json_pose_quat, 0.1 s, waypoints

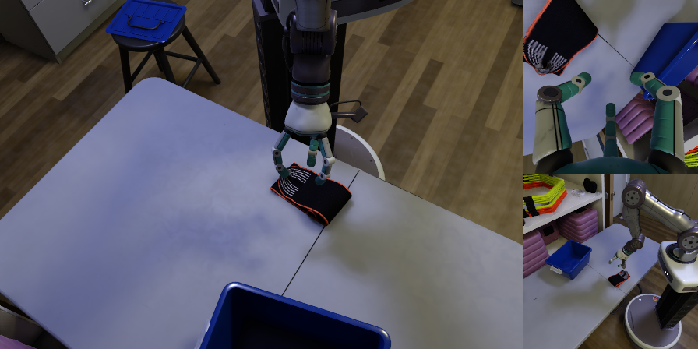R 363 -127 158, 46 -20 -86, 69 -53 49, 56, tips 0 -35 123, 30 17 123, -30 17 123. Camera 748 -248 799, -53 6 -85, 24 97 -8
{"arm": {"position": [0.363, -0.127, 0.158], "rotation": [0.201, 0.857, 0.444, 0.167], "gripper": 0.056, "thumb": [0.000, -0.035, 0.123], "index": [0.030, 0.017, 0.123], "middle": [-0.030, 0.017, 0.123]}}

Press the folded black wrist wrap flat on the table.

{"arm": {"position": [0.369, -0.121, 0.163], "rotation": [0.202, 0.850, 0.456, 0.170], "thumb": [0.000, -0.036, 0.123]}}
